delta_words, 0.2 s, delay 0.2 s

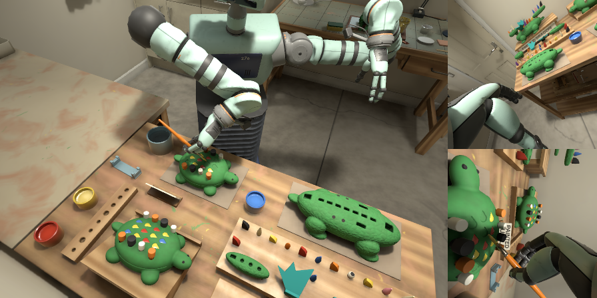R -88 510 469, -73 65 23, -30 0 -95, 8, tips 13 27 105, 20 47 105, 5 48 105. L 425 425 627, 0 100 0, -7 0 100, 81, tips 13 10 103, 18 -89 104, 3 -90 105. Base. Camera 632, 1 74 67, 100 -2 0

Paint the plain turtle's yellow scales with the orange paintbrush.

R down 7 tipaway 0 close 8t501504500i500498500m500499499 L near 1 tipaway 0 B500500500
